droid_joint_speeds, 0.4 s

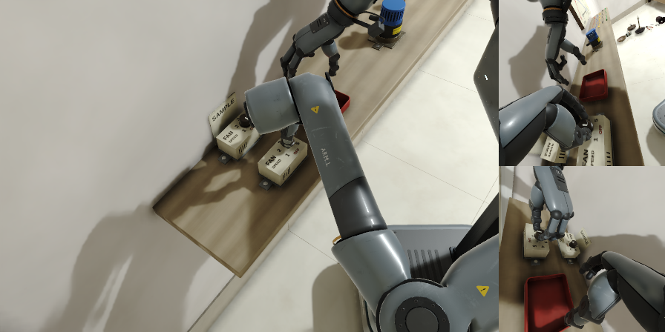R joints 87 109 -93 138 -111 47 -128, 423 -223 103, 0 -1 -100, 99 14 0, 74, tips 17 1 124, 28 92 125, 6 92 125, -13 40 67. L joints 61 42 -56 111 88 -66 -21, 478 -60 86, 0 0 -100, 9 100 0, 16, tips 17 -30 123, 25 -61 124, 6 -63 124, -14 -43 56. Torso joints 620. Base. Camera 476 476 737, 10 -58 -81, -99 -4 -9

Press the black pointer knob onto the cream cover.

[0.00, 0.00, 0.00, 0.00, 0.00, 0.00, 0.00, 0.23, 0.000, 0.000, 0.000, 0.000, 0.000, 0.000, 0.000, 0.000, 0.000, 0.000, 0.000, 0.000, -0.01, 0.03, -0.05, 0.03, -0.04, 0.10, 0.09, 0.99, 0.000, 0.000, 0.000, 0.000, 0.000, 0.000, 0.000, 0.000, 0.000, 0.000, 0.000, 0.000, 0.001, 0.000, 0.000, 0.000]
